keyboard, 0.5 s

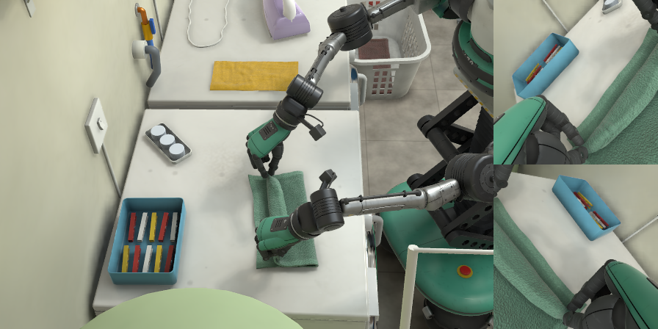R -27 1127 988, 0 100 -1, -92 0 -38, 0, tips 16 39 125, 16 54 126, 6 45 63, -10 43 56, -22 42 51. L -11 1128 766, 0 100 0, 96 0 -30, 0, tips 16 -39 123, 17 -55 124, 7 -45 62, -10 -43 56, -22 -42 51. Camera 1166, -5 74 67, 100 7 0

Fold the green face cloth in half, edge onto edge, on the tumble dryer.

R> d16 r21 L> d16 r21 w1
